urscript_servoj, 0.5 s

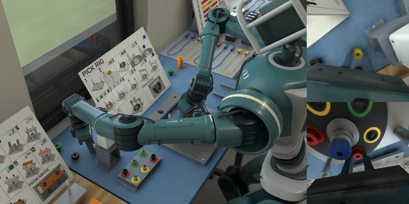R joints 98 7 -112 117 -110 80 -51, 351 2 852, 33 -9 -94, 25 97 -1, 27. L joints 86 37 -104 54 -75 80 -120, 567 313 829, -12 -11 -99, -71 71 1, 27. Torso joints 355. Base. Camera -139 934 1780, 44 -64 -63, -83 -56 -1
servoj([1.7017, 0.1146, -1.9620, 2.0498, -1.9172, 1.3954, -0.8848]) # right
rq_move(193) # right
servoj([1.5035, 0.6474, -1.8090, 0.9451, -1.3023, 1.4030, -2.0979]) # left
rq_move(193) # left
set_torso([0.355])
set_base([0.000, 0.000, 0.0000])

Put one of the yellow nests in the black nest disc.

servoj([1.7004, 0.1140, -1.9640, 2.0495, -1.9195, 1.3944, -0.8834]) # right
rq_move(162) # right
rq_move(222) # left
set_base([0.000, 0.000, 0.0001])
